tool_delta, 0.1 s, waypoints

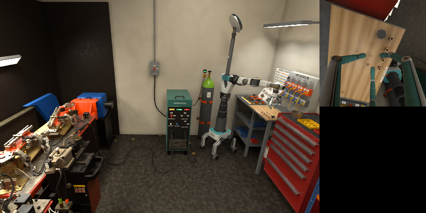R 1452 862 2185, 0 100 1, -97 0 24, 50, tips 0 -31 199, 27 16 199, -27 16 199. Base. Camera 1830, 0 36 93, 100 0 0

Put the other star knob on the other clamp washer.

R581492529500501497499t500501500i500500500m500500500 B500500500
